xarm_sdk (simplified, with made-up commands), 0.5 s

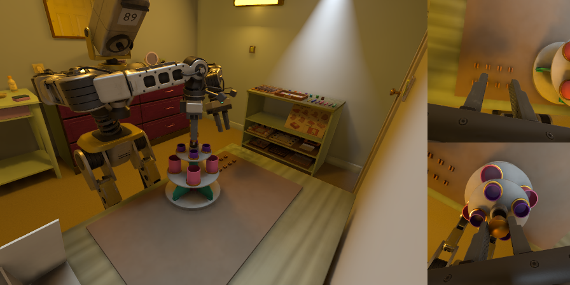R 461 18 252, 0 0 -100, 66 -75 0, 29. L 428 249 192, 42 -7 -91, -15 -99 0, 35. Base. Camera 883 -454 547, -52 72 -46, 79 61 6
right.set_servo_cartesian([461.0, 18.3, 252.1, -179.8, 0.0, 41.2])
right.set_gripper_position(224)
left.set_servo_cartesian([427.7, 249.4, 191.7, 180.0, -25.1, -8.8])
left.set_gripper_position(267)
base.move(0.0, 0.0, 0.0)

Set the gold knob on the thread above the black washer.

right.set_servo_cartesian([460.7, 18.0, 243.9, -179.8, -0.1, 41.2])
right.set_gripper_position(190)
left.set_servo_cartesian([427.9, 249.4, 192.0, 180.0, -25.1, -8.8])
